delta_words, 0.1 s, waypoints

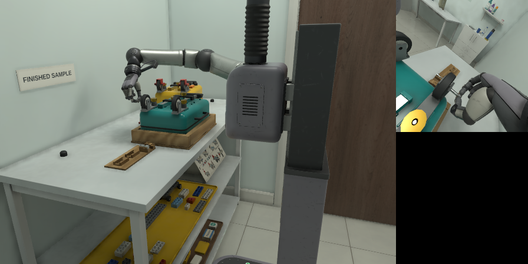R -241 236 1102, 23 97 -9, -36 0 -93, 4, tips 15 26 90, 15 48 92, 6 38 53, -8 36 46. Base. Camera 1153, 0 31 95, 100 1 0

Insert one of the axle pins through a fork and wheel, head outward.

R right 9 near 2 close 4t501504498i500496499m500500500r500500500 B500500500
